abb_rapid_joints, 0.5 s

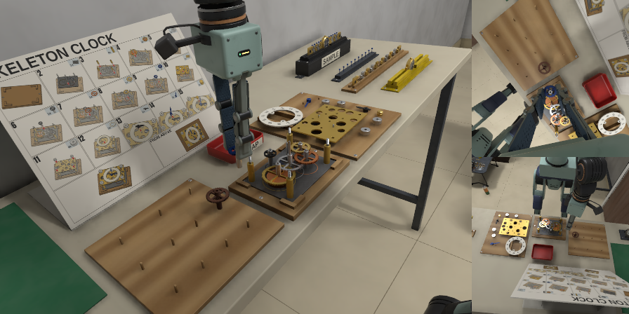R joints 4 27 19 110 -12 45 -50, 478 95 112, 0 1 -100, 95 -31 0, 27. Torso joints 343. Base. Camera 130 451 396, 60 -60 -53, -75 -65 -11
MoveAbsJ [4.0,27.2,19.4,109.7,-12.0,44.9,-50.2], vmax, fine, tool0;
g_MoveTo 27.0;
Set_torso [342.8];
Set_base [0.0,0.0,0.0];

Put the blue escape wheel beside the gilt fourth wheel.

MoveAbsJ [16.9,24.8,17.8,113.2,-10.8,43.6,-64.9], vmax, fine, tool0;
g_MoveTo 21.4;
